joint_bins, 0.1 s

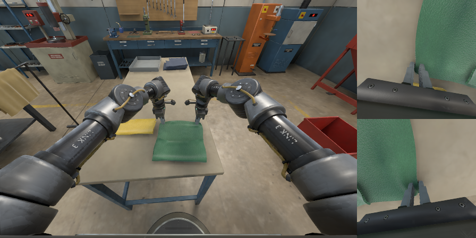R joints 91 -3 -131 37 -60 37 51, 676 -122 836, -2 8 -100, 100 -2 -2, 14. L joints 89 -9 -135 28 -61 43 48, 679 101 836, -3 -9 -100, -100 1 3, 13. Torso joints 706. Base. Head 0 45. Camera 130 0 1405, 71 0 -71, 0 -100 0

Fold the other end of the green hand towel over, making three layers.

128 129 129 130 128 127 128 15 128 129 130 129 127 126 127 16 128 128 128 128 128 128
